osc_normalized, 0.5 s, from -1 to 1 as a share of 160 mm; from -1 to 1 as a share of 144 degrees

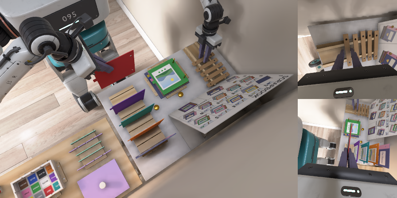R 346 18 298, 3 44 -90, 100 -6 0, 5. L 415 502 25, 25 -1 -97, 97 -6 25, 26. Base. Camera 664 -62 859, -25 22 -94, 57 82 4

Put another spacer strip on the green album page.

[0.000, 0.000, 0.000, 0.000, 0.000, 0.000, 1.00, 0.014, -0.003, 0.015, 0.007, 0.089, 0.000, 0.59, 0.000, 0.000, 0.000]
